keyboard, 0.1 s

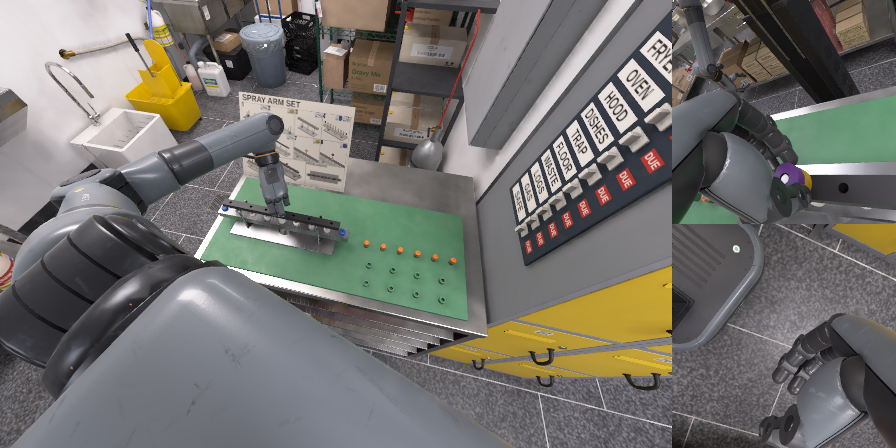R 272 917 -272, -40 62 -67, 31 78 54, 32, tips 17 23 124, 26 71 125, 6 71 124, -15 71 121. L -176 589 434, 1 100 1, -32 0 95, 19, tips 22 -28 123, 25 -63 124, 6 -63 124, -14 -43 56. Base. Head 31 57. Camera 1618, 0 84 54, 100 0 0

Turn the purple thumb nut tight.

R> x1 L> z2 thumb 0 1 0 index 0 -1 0 middle 0 -2 1
